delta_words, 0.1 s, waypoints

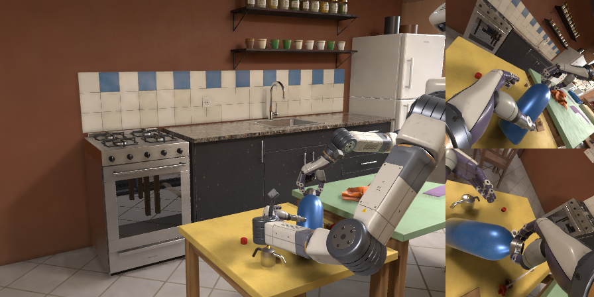R 321 447 1394, 0 100 3, -97 0 25, 30, tips 15 23 124, 23 68 125, 7 68 125, -10 43 56, -22 42 51. L 218 475 1247, 82 21 54, 55 0 -84, 96, tips 15 12 123, 21 -105 124, 4 -106 125, -13 -107 121, -28 -104 102. Base. Camera 641, 0 20 98, 100 1 0

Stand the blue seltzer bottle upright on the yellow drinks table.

R left 8 up 25 near 21 tipaway 12 ccw 2 tipright 3 close 15t503528491i499485496m499486495r500500500l501498501 L right 0 tipaway 0t500500500i500500500m500500500r500501500l500500500 B500500500
